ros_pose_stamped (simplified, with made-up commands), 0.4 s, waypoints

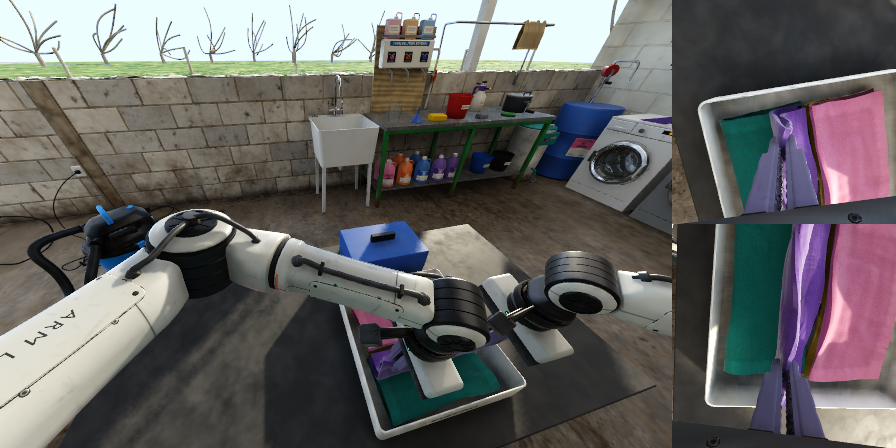R 384 -294 92, 18 4 -98, 96 22 19, 6. L 343 -119 92, 18 4 -98, 96 22 19, 5. Base. Head 0 37. Camera 157 0 575, 80 0 -61, 0 -100 0
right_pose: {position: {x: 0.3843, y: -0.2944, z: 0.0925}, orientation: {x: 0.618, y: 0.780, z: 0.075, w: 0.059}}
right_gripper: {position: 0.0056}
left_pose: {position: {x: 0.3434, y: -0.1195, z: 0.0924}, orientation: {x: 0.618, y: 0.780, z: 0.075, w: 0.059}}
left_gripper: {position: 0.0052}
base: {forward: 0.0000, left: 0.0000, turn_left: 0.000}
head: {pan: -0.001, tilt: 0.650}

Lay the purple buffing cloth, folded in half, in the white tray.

right_pose: {position: {x: 0.3657, y: -0.2983, z: 0.0748}, orientation: {x: 0.618, y: 0.782, z: 0.066, w: 0.053}}
right_gripper: {position: 0.0041}
left_pose: {position: {x: 0.3242, y: -0.1238, z: 0.0744}, orientation: {x: 0.618, y: 0.781, z: 0.065, w: 0.053}}
left_gripper: {position: 0.0035}
head: {pan: -0.015, tilt: 0.650}
